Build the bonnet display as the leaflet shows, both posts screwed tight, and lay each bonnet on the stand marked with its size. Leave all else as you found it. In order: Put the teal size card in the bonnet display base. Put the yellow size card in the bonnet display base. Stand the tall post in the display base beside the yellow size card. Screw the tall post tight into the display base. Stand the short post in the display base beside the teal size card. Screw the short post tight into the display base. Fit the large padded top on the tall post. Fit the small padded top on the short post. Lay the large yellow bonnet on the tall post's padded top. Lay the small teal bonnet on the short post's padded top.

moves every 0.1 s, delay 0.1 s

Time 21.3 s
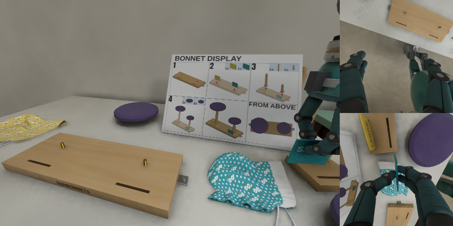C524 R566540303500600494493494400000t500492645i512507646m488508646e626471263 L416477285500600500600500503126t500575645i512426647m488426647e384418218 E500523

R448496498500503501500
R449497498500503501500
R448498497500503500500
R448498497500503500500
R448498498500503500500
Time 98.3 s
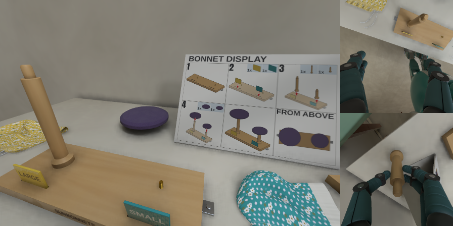C524 R626544337483597516431500428023t500479646i512520647m488519647e629461258 L416477286500600500600500503126t500575645i512426647m488426647e384418218 E500523

Rt500509497i500494498m500493497
Rt500518492i500488495m500486494
R500498500t500522490i500486494m500484493
R500490500t500520491
R499480499t500520492i500485495m500484494
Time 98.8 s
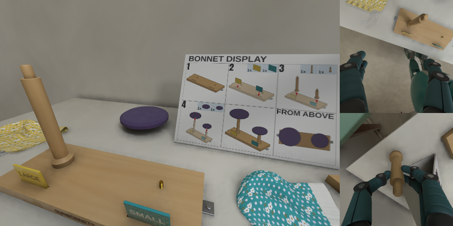C524 R626544337483597516431500428019t500481645i512518646m488516646e629461258 L416477286500600500600500503126t500575645i512426647m488426647e384418218 E500523

R497471495i500485494
R495465490500499500500t500521491i500484494m500483493
R491459482500498500500t500523490i500482493m500481493
R486457475500498500500
R483458470500498500500
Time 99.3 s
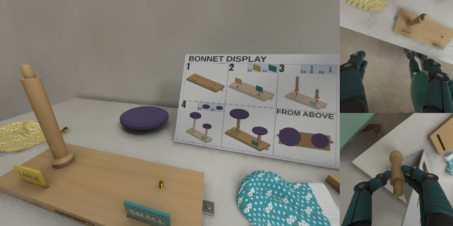C524 R624528333483597516432500427018t500482645i512518646m488516646e632453250 L416477286500600500600500503126t500575645i512426647m488426647e384418218 E500523

R480461468499497500500m500481492
R478463466
R475465466500498501500
R473467466500498501500
R471468466499497500500
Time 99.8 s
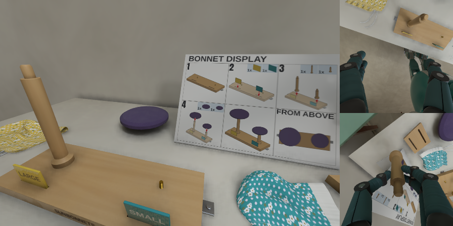C524 R613506315482597516434501425018t500482645i512518646m488516647e637445232 L416477286500600500600500503126t500575645i512426647m488426647e384418218 E500523

R469470467
R466471468499498501500
R464473469499498501500
R461476471499497501500
R458479473
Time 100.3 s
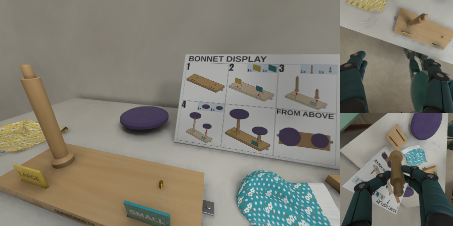C524 R597490297482597515437501422018t500482645i512518646m488516647e639442221 L416477286500600500600500503126t500575645i512426647m488426647e384418218 E500523

R455482475500498501500
R452486478500498500500
R449490481499497500500
R448495486e491488530
R447498490499498501500
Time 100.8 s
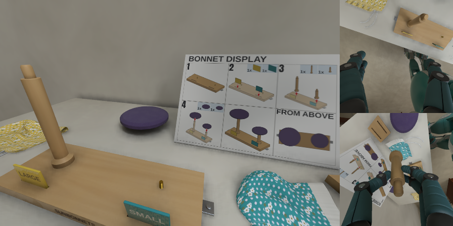C524 R572481284482597515440501420018t500482645i512518646m488516647e637440226 L416477286500600500600500503126t500575645i512426647m488426647e384418218 E500523

R447502495500498501500
R446508498500498501500
R447512503500498501500
R448515506500498501500e467489549
R450519510500498500500e462491548
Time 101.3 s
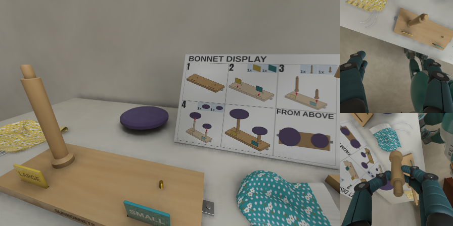C524 R543484280481597514443500418018t500482645i512518646m488516647e625432249 L416477286500600500600500503126t500575645i512426647m488426647e384418218 E500523

R452521512500498500500e460496545
R454525514500498501500e459503542
R456526517500498501500e461506537
R458529518500498501500e459510534
R461532519500498500500e461515531
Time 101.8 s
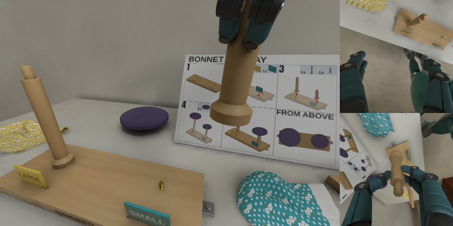C524 R517497286480597512447500415018t500482645i512518646m488516647e602431273 L416477286500600500600500503126t500575645i512426647m488426647e384418218 E500523

R463534520501498500500e462517527
R465537520501498501500e464522524
R470540520500498501500e468525520
R475539518500498500500e473524516
R484535513501498500500e481521511
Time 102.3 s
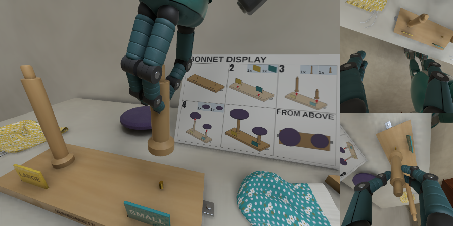C524 R497516296480597511450499413018t500482645i512518646m488516647e581442287 L416477286500600500600500503126t500575645i512426647m488426647e384418218 E500523

R492528507
R497513504
hold
hold
hold
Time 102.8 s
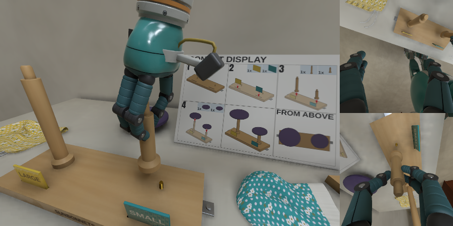C524 R491528300480597512452500413018t500482645i512518646m488516647e575449290 L416477286500600500600500503126t500575645i512426647m488426647e384418218 E500523

hold
R506505496499500501500
R512510492
R515513491498500500500
R513512492498500500500
R507512495
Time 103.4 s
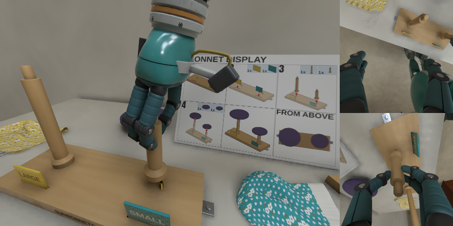C524 R495531297479597510452498413018t500482645i512518646m488516647e579451290 L416477286500600500600500503126t500575645i512426647m488426647e384418218 E500523

R502511498
R500511500
R500510501
R500506500
hold
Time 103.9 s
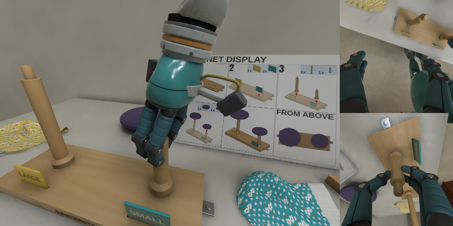C524 R497537296479597509452497413018t500482645i512518646m488516647e581455290 L416477286500600500600500503126t500575645i512426647m488426647e384418218 E500523

hold
R500502500498500497500
R500501501497500495500
R499501501496500494500
R499501501496500493500
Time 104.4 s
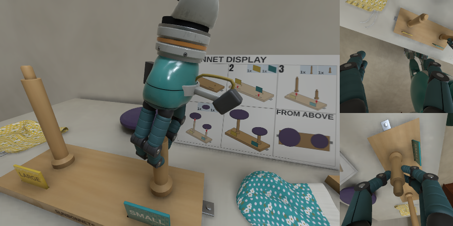C524 R497538296483598506451497413018t500482645i512518646m488516646e579455291 L416477286500600500600500503126t500575645i512426647m488426647e384418218 E500523

R499501501496500493500
R499501500496500493500t500522490i500481492e485496502
R499501500496499493500
R499501500496499493500
R500502500497500495500
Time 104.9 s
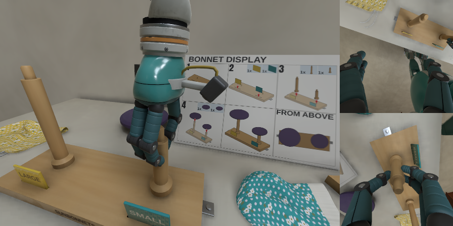C524 R497538296495600500452497412018t500482645i512518646m488516646e571453292 L416477286500600500600500503126t500575645i512426647m488426647e384418218 E500523

R500503500498500497500
R500503500
hold
hold
R501503500499522499500
R501503500499544498500e497496500
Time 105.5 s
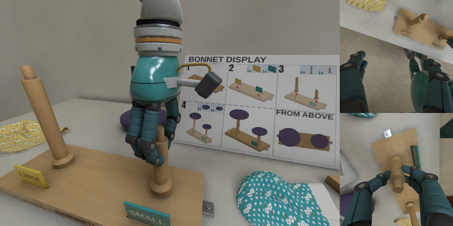C524 R497538296499600498452497412018t500482645i512518646m488516646e568454292 L416477286500600500600500503126t500575645i512426647m488426647e384418218 E500523

R501503499499552498500
R501503499499552498500
R501503499498553498500e496495499
R500503499498553498500
R500503498499553498500
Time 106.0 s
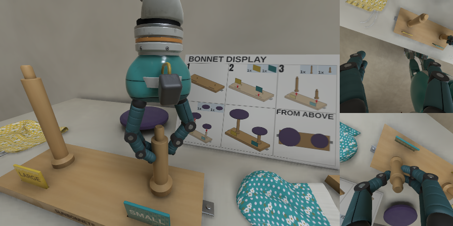C524 R497538296499600498402499483017t500482645i512518646m488515646e567451292 L416477285500600500600500503126t500575645i512426647m488426647e384418218 E500523

R500503498499553499500m500483494e497494499
R500503498499554499500
R499503498499553499500
R499503499499553499500e494494499
R499503499498553499500
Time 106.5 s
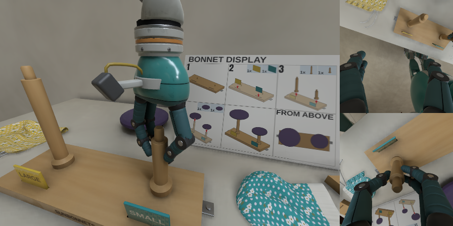C524 R498538296499600498431501572017t500482645i512517646m488515646e566447291 L416477286500600500600500503126t500575645i512426647m488426647e384418218 E500523

R498503499498552499500
R498503499499553499500e493492498
R498503499499553499500
R498503499499553499500
R498503500499553499500e493492498
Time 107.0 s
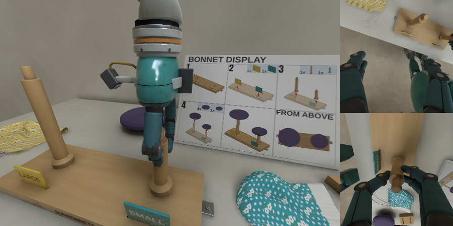C524 R497538295500600498521502598018t500482645i512517646m488515646e562443290 L416477285500600500600500503126t500575645i512426647m488426647e384418218 E500523

R498503500499554499500
R498503500499553499500
R498503501499549500500e492491497
R498503501500531500500
R498503500500512500500
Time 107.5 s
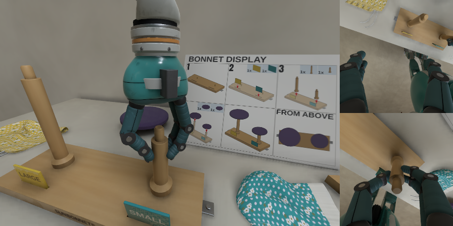C524 R497538295500600497592501539018t500482645i512517646m488515646e559437288 L416477286500600500600500503126t500575645i512426647m488426647e384418218 E500523

hold
hold
R499503500500499501500t500517493i500485494m500487496
R499503500500495501500t500506498i500495498m500496499
R499503500500477501500t500499500i500501500m500501500
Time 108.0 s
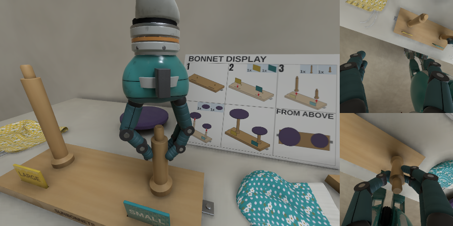C524 R497538295500600497596501529018t500482645i512517646m488516646e558436288 L416477286500600500600500503126t500575645i512426647m488426647e384418218 E500523

R499503500500457502500t500498500i500502500m500502500
R500503500500449502500t500497500i500503500m500502500e508512504
R500501500501447502500t500496500i500503500m500502500
R500499500501447502500t500497500i500502500m500502500
R501500500501447502500t500499500i500501500e506509502
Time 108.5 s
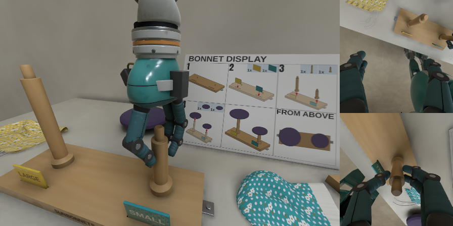C524 R497538295500600497552503585025t500478645i512522646m488520646e561441290 L416477286500600500600500503126t500575645i512426647m488426647e384418218 E500523

R501500500500447501500m500501499
R501500500500447501500m500502500
R501501500500447502500t500499500e505508502
R501501501501447502500i500501500
R500500501501447501500m500501500
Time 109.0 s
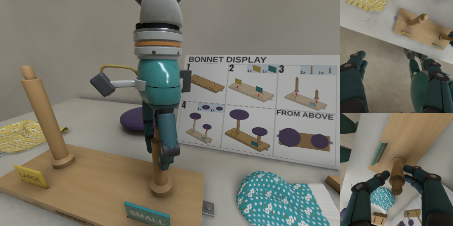C524 R497539295499600497457503590028t500477645i512522646m488522646e565447291 L416477286500600500600500503126t500575645i512426647m488426647e384418218 E500523

R500500501500448501500m500501500e503507502
R500500501500447502500
R501501501501447502500
R500500501501447501500e502505500
R500501500501447501500
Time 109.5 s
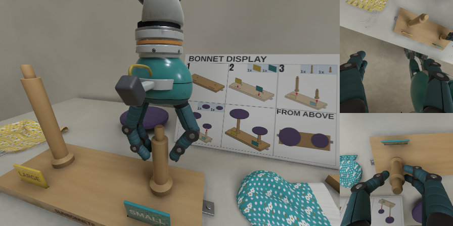C524 R497538296499600497401499514030t500476645i512523646m488523646e567451292 L416477285500600500600500503126t500575645i512426647m488426647e384418218 E500523

R499500500501447501500e501504501
R499501500500448501500
R499500501500447501500e501505501
R499500501500447502500
R499500500500448502500
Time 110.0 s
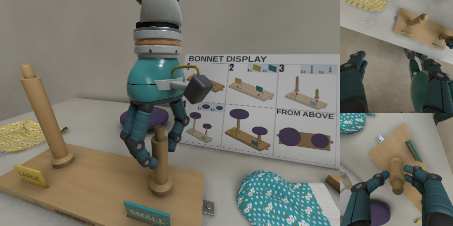C524 R497538296500600497434498425030t500476645i512523646m488523646e568453292 L416477285500600500600500503126t500575645i512426647m488426647e384418218 E500523

R500501499501448501500e500504501
R499500500501447501500
R499500500501447502500e500503500
R499500499500447502500
R500500499500447501500
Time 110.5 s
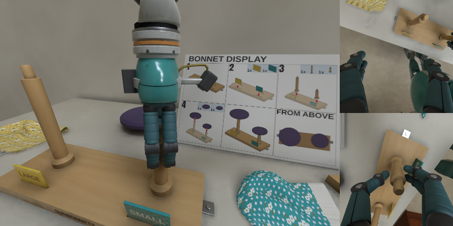C524 R497538296499600497526498404030t500476645i512523646m488523646e568456293 L416477285500600500600500503126t500575645i512426647m488426647e384418218 E500523

R500501499501447501500e500503501
R499500500501451502500
R500500500500469501500
R500500500500489500500
hold
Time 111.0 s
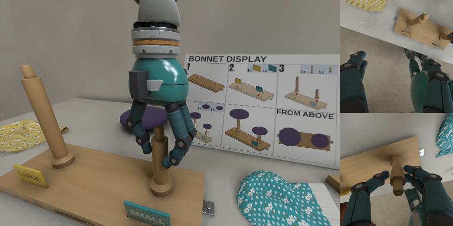C524 R497538296500600497590499457030t500476645i512523646m488523646e569458293 L416477286500600500600500503126t500575645i512426647m488426647e384418218 E500523

R500500500
Rt500503500i500496500m500497500
Rt500504500m500496500
Ri500496500m500496500
Rt500504500i500496500m500496500
Rt500504500i500495500m500496500
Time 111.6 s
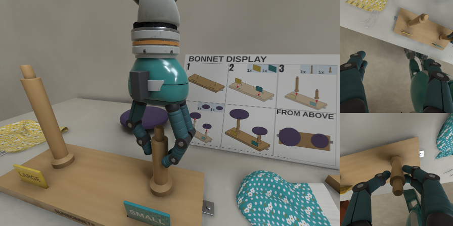C524 R497538296500600497591499458024t500479645i512520646m488520646e568458293 L416477286500600500600500503126t500575645i512426647m488426647e384418218 E500523

Rt500499500i500501500m500495500
Rt500507497i500494498m500494498
Rt500517493i500487495m500488495
R500500500500503500500t500518493i500486495m500487495
R500500500500522500500t500516494i500488496m500489496
R500500501500542499500i500487496m500488496e499495499
R500500501499551499500
